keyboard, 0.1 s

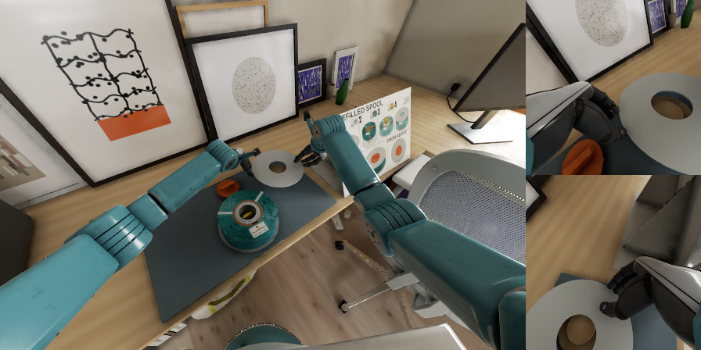R 145 498 526, -58 79 19, 79 51 33, 29, tips 15 25 124, 21 68 125, 4 70 126. L -50 512 497, 41 91 9, 30 -5 -95, 29, tips 15 -25 125, 21 -68 125, 4 -69 126. Base. Camera 582, 0 74 68, 100 0 0

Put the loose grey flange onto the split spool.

R> a7 r6 s15 x3 L> a8 r6 s15 x1
